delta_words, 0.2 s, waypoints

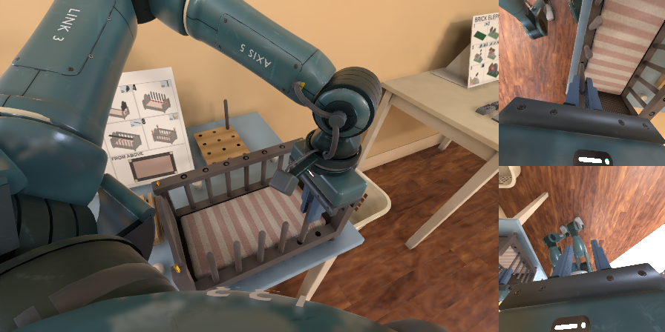R 488 213 34, -19 97 -16, 64 0 -77, 35. L 106 338 228, 0 100 0, -40 0 91, 11. Base. Head 36 45. Camera 512, 0 71 71, 100 0 0

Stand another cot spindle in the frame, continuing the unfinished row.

R right 0 tipaway 0 L down 8 away 1 tipaway 0 close 11 B500500500
